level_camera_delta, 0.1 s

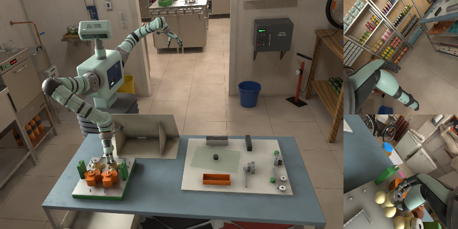R -373 899 1050, 1 100 0, 8 0 -100, 19, tips 6 24 104, 22 55 105, 5 55 105. L -36 674 2042, 0 100 0, -96 0 28, 81, tips 13 10 103, 18 -89 104, 3 -89 105. Base. Camera 1003, -5 53 85, 100 9 0

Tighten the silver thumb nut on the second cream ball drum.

R499500500500500500485t510521493i497490497m500490496 L500500500500500500500t500500500 B500500500
